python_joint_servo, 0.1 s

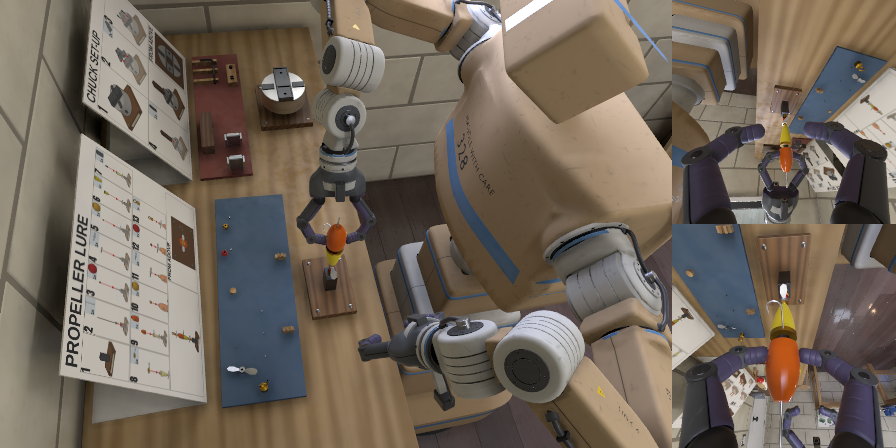R joints 114 7 -92 98 -59 16 16, 362 58 183, 4 47 -88, -100 9 0, 29, tips 0 -24 129, 0 22 130. L joints 127 67 -93 131 -70 33 2, 317 240 216, 12 -48 -87, 97 24 0, 40, tips 0 29 130, 0 -28 131. Torso joints 444. Base. Camera 507 486 944, -17 -52 -84, -98 20 8
right.servo_j([1.991, 0.120, -1.603, 1.703, -1.022, 0.282, 0.273])
right.gripper.move(0.029)
right.move_thumb(0.000, -0.024, 0.129)
right.move_index(0.000, 0.022, 0.130)
left.servo_j([2.213, 1.174, -1.616, 2.291, -1.222, 0.568, 0.037])
left.gripper.move(0.040)
left.move_thumb(0.000, 0.029, 0.130)
left.move_index(0.000, -0.028, 0.131)
torso.move(0.444)
base.move(0.000, 0.000, 0.000)

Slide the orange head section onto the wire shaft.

right.servo_j([1.971, 0.123, -1.613, 1.713, -1.014, 0.261, 0.270])
right.gripper.move(0.014)
right.move_thumb(0.000, -0.018, 0.127)
right.move_index(0.000, 0.013, 0.126)
left.move_thumb(0.000, 0.028, 0.130)
left.move_index(0.000, -0.027, 0.130)
